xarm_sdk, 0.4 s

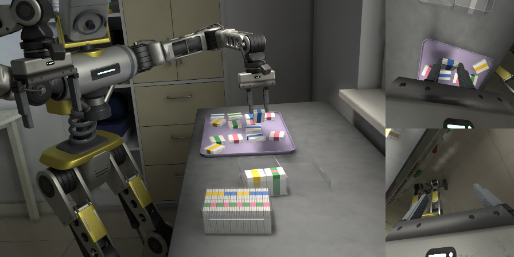R 316 -342 309, 0 0 -100, 0 -100 0, 110. L 483 286 152, 8 -7 -99, -83 -56 -3, 38. Base. Camera 1012 -797 518, -56 76 -33, 82 57 -8
right.set_servo_cartesian([316.1, -342.0, 308.9, 179.9, 0.0, 0.0])
right.set_gripper_position(850)
left.set_servo_cartesian([482.7, 286.1, 152.4, -178.3, -6.1, -56.2])
left.set_gripper_position(291)
base.move(0.0, 0.0, 0.0)

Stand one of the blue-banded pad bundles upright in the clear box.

right.set_servo_cartesian([316.2, -342.1, 308.5, 179.9, 0.0, 0.0])
left.set_servo_cartesian([506.8, 203.5, 146.5, -178.7, -23.7, -55.2])
left.set_gripper_position(283)
base.move(-0.1, 0.0, 0.0)
